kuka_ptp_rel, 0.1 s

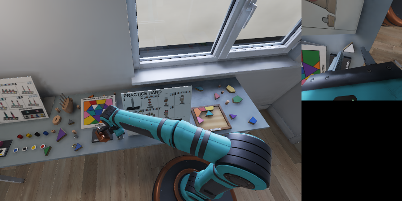R joints -34 1 116 0 63 -65, 526 315 60, -1 -1 -100, -99 -16 1, 55. Camera 140 298 898, 51 -26 -82, -45 -89 1

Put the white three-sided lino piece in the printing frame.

PTP_REL {A1 0.02, A2 0.12, A3 0.06, A4 0.00, A5 -0.19, A6 -0.02}
